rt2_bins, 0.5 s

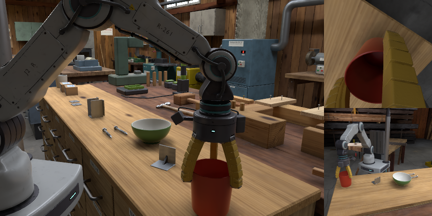R 519 110 78, 0 0 -100, 0 -100 0, 89. Camera 541 -433 366, -23 94 -24, 97 24 0

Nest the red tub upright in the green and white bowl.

0 127 131 174 128 128 128 61
